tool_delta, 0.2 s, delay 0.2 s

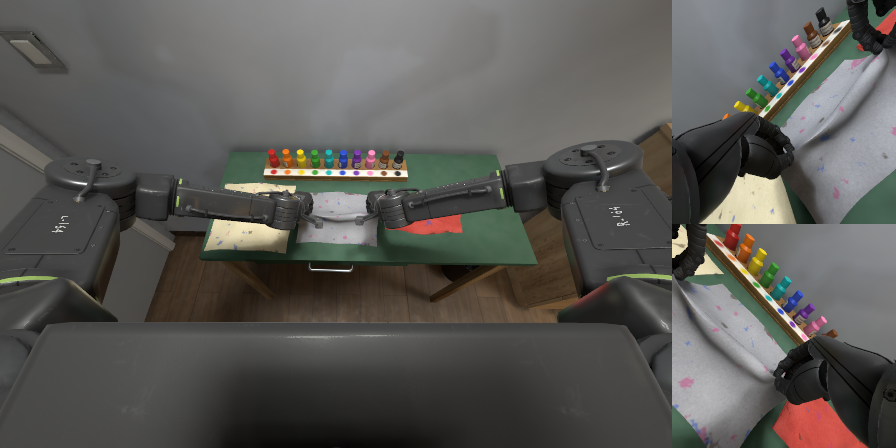R 108 630 369, 0 100 0, -12 0 99, 0, tips 14 40 101, 20 49 105, 5 47 104, -8 36 47, -18 35 42. L -88 631 367, 0 100 1, -17 1 -99, 0, tips 15 -40 101, 20 -50 105, 5 -48 104, -9 -36 47, -18 -35 42. Base. Head 0 62. Camera 1493, 0 88 47, 100 0 0

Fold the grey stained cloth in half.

R502483461500500500500t500507497i499494498m500496498r500499501l501499501 L502517460499500499500t500488495i498509497m500507497r500500500l500500500 B500500500 E500500
